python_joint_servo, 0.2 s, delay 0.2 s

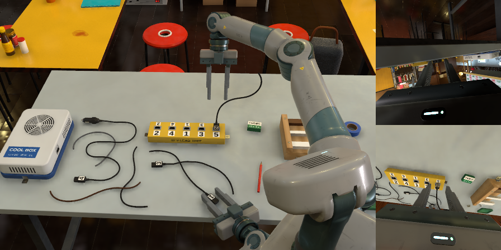R joints 107 49 -122 45 -49 103 48, 629 -528 928, -26 37 -89, -81 -58 0, 48. L joints 23 -7 -85 119 -43 -91 54, 429 -227 819, 89 -36 -28, 37 93 0, 38. Torso joints 595. Camera -11 384 1836, 47 -55 -69, -77 -63 -3
right.servo_j([1.866, 0.855, -2.131, 0.787, -0.850, 1.797, 0.835])
right.gripper.move(0.048)
left.servo_j([0.403, -0.117, -1.483, 2.084, -0.758, -1.582, 0.944])
left.gripper.move(0.038)
torso.move(0.595)

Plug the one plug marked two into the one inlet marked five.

right.servo_j([1.867, 0.855, -2.131, 0.787, -0.850, 1.798, 0.836])
left.servo_j([0.507, -0.121, -1.424, 2.225, -0.557, -1.657, 0.828])
